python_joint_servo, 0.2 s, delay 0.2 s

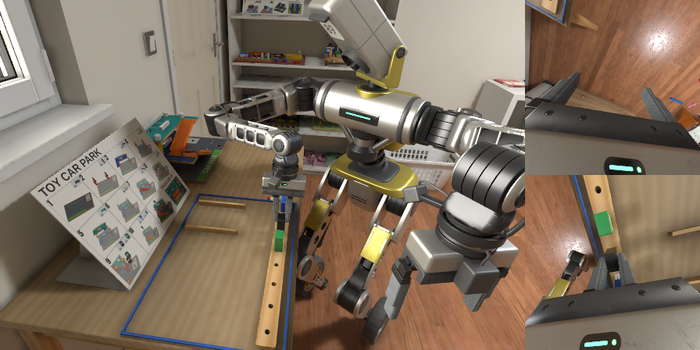R joints 77 31 -83 122 -108 90 55, 363 -54 77, 14 10 -98, 56 -83 0, 21. L joints 109 46 -97 65 100 -101 68, 531 348 240, 0 0 -100, -75 66 0, 110. Torso joints 284. Base. Camera 901 355 613, -64 -57 -51, -67 74 2
right.servo_j([1.336, 0.549, -1.456, 2.121, -1.890, 1.565, 0.952])
right.gripper.move(0.021)
left.servo_j([1.908, 0.806, -1.698, 1.143, 1.739, -1.771, 1.193])
left.gripper.move(0.110)
torso.move(0.284)
base.move(0.000, 0.000, 0.000)

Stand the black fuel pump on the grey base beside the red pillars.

right.servo_j([1.471, 0.588, -1.310, 2.162, -1.671, 1.688, 0.949])
right.gripper.move(0.000)
